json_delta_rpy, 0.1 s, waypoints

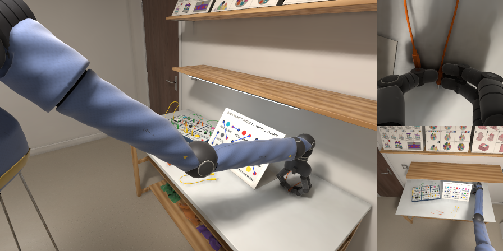R 368 -1132 2, 0 0 -100, -76 -65 1, 5, tips 0 -15 158, 15 13 160, -15 13 160. Base. Camera -338 -566 691, 90 -8 -42, -8 -100 1

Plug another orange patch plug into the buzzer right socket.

{"arm": {"position": {"x": 0.1, "y": 0.0, "z": -0.5}, "rotation": {"roll": -0.3, "pitch": -0.2, "yaw": -0.7}, "grip": 0.03, "thumb": {"thumb_x": 0.0, "thumb_y": 1.2, "thumb_z": -0.7}, "index": {"index_x": 0.0, "index_y": -0.6, "index_z": -0.7}, "middle": {"middle_x": 0.0, "middle_y": -1.8, "middle_z": -0.6}}, "base": {"forward": 0.5, "left": 0.4, "turn_left": 0.0}}
